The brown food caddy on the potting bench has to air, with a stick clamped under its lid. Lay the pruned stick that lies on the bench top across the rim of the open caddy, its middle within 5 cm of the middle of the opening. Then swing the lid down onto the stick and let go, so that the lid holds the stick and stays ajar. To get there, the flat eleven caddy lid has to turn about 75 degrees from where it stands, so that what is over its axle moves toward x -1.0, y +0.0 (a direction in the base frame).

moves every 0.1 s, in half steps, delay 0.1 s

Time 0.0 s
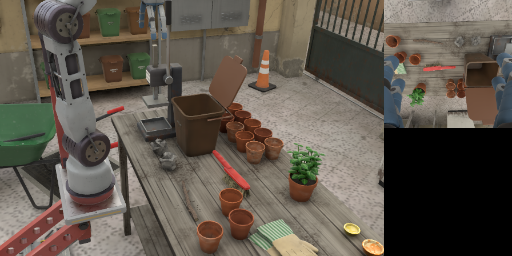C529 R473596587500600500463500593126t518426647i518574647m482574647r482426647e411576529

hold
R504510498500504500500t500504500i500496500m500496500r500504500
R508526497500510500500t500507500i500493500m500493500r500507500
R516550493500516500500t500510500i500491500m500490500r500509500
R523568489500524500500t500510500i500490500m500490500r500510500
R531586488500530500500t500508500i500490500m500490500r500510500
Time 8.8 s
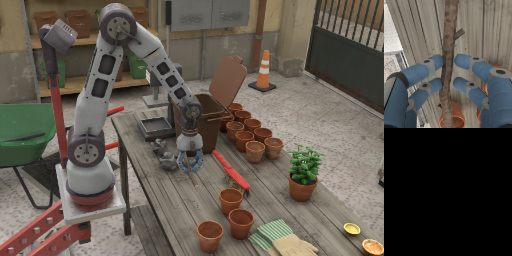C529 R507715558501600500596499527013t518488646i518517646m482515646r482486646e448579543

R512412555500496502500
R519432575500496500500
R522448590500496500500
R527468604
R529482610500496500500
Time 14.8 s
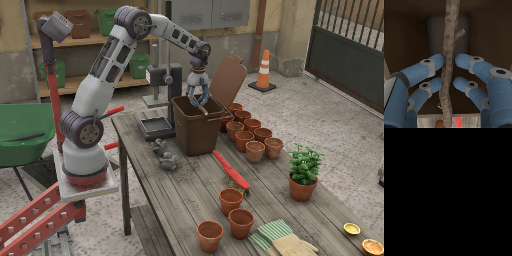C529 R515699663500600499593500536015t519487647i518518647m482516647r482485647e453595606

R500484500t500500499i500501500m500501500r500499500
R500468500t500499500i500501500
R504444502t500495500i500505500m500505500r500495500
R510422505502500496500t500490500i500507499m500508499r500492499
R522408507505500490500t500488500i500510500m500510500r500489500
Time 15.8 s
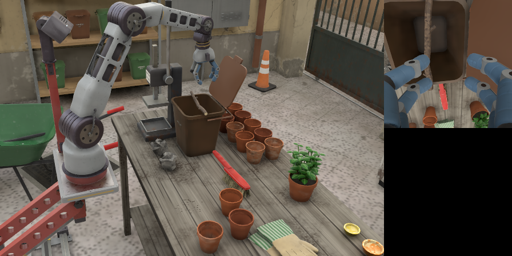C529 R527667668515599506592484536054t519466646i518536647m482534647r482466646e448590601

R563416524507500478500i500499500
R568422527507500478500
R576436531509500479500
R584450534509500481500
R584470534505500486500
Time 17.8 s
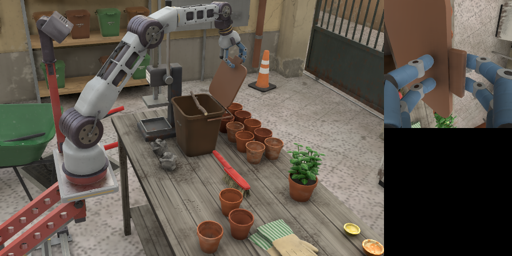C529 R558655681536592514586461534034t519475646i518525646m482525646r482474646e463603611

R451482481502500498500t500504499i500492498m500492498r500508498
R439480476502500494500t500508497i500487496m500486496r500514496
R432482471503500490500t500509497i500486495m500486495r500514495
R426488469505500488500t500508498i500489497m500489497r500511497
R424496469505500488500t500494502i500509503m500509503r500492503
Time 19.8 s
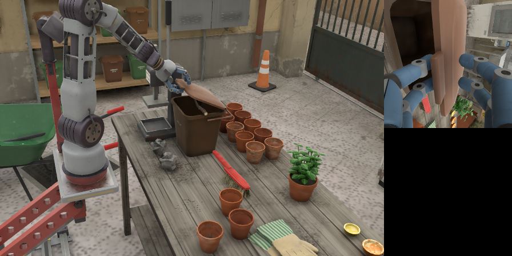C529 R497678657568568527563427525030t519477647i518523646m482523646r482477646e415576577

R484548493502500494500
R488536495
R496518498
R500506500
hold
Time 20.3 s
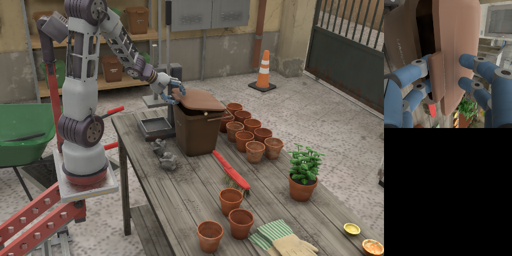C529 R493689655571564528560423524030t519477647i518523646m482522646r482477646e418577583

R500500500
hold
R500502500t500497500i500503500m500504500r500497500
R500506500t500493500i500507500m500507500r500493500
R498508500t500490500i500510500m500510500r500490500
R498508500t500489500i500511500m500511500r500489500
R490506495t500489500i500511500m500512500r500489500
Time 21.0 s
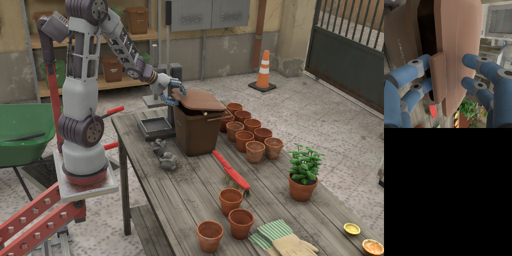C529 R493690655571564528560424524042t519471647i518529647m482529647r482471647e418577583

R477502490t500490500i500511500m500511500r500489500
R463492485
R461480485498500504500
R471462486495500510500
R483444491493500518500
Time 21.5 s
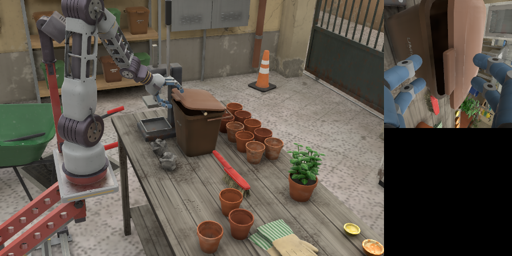C529 R487689653571565528560424524069t519458647i518542647m482542647r482458647e415576579

R492430495493500522500
R494422500493500522500
R494420498491500521500
R494420498488500523500
R494416500488500525500
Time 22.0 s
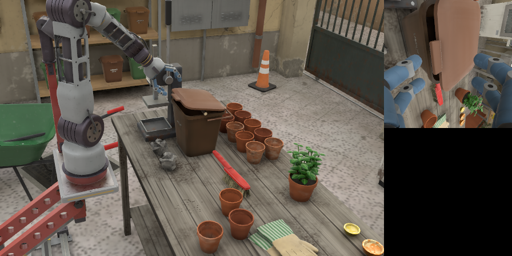C529 R484672651559577524572436528069t519457647i518543647m482543647r482457647e408575565

R494418500490500525500
R494434500493498520500
R496458500495498514500
R498482500
hold
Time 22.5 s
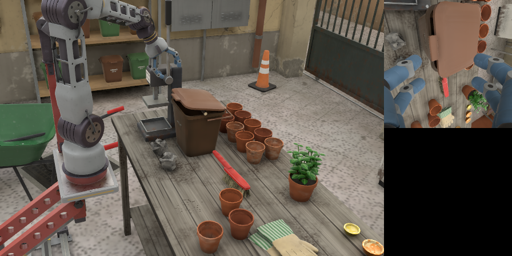C529 R483654651544588518581452533069t519457647i518543647m482543647r482457647e406575562

hold
hold
hold
hold
hold
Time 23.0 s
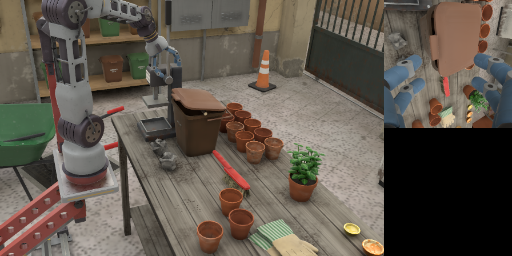C529 R483654651544588518582453533069t519457647i518543647m482543647r482457647e406575562

hold
hold
hold
hold
hold
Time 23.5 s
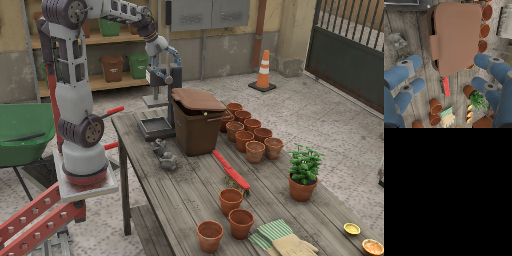C529 R483654651544588518582453533069t519457647i518543647m482543647r482457647e406575562

done
